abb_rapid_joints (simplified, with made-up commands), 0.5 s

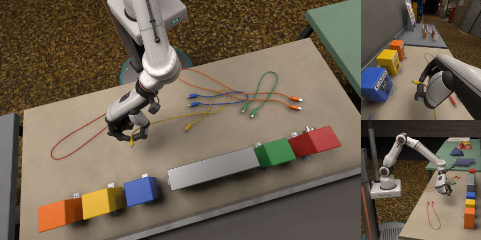R joints 19 26 104 -76 62 139, 603 -369 922, 40 -28 -87, -58 -81 -1, 0, tips 25 51 154, 27 77 157, 9 63 89, -14 60 80, -31 59 73. Torso joints 479. Base. Camera 824 -293 1510, -29 16 -94, 59 81 -4
MoveAbsJ [19.5,25.8,103.6,-76.0,61.5,138.8], v10, fine, tool0;
g_MoveTo 0.0;
Set_thumb [24.7,51.4,154.4];
Set_index [26.7,77.2,156.6];
Set_middle [9.3,63.3,89.5];
Set_ring [-14.1,59.6,80.1];
Set_little [-31.1,59.0,72.7];
Set_torso [479.0];
Set_base [0.0,0.0,0.0];

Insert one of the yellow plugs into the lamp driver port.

MoveAbsJ [34.9,25.5,107.3,-82.1,38.4,138.5], v300, fine, tool0;
g_MoveTo 0.1;
Set_thumb [28.4,77.1,139.1];
Set_index [31.2,53.1,140.4];
Set_middle [9.3,63.6,88.8];
Set_ring [-14.1,60.6,79.8];
Set_little [-30.7,59.3,72.4];
Set_base [-0.1,0.0,0.0];
